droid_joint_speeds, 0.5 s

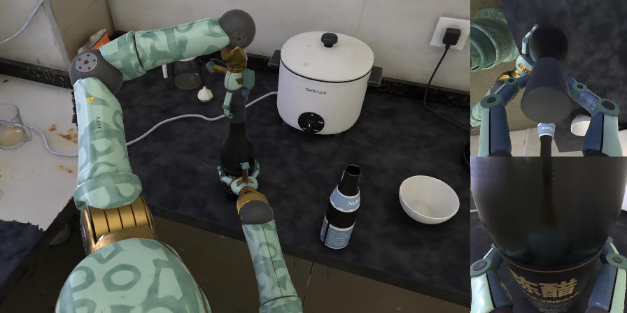R joints 52 -21 -72 68 38 -20 87, 341 361 87, 22 96 -17, 98 -22 2, 68, tips 0 -39 97, 0 40 97. L joints -5 114 26 98 115 -99 -134, 342 361 250, 0 0 -100, 88 47 0, 27, tips 0 18 95, 0 -20 96. Torso joints 297. Camera 64 -225 763, 30 64 -71, 90 -43 -1

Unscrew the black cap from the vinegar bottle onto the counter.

[0.00, 0.00, 0.00, 0.00, 0.00, 0.00, 0.00, 0.36, 0.000, 0.000, 0.000, 0.000, 0.000, 0.000, 0.09, 0.06, -0.14, 0.01, 0.05, 0.08, 1.11, 0.86, 0.000, 0.000, 0.000, 0.000, 0.000, 0.000, 0.000]
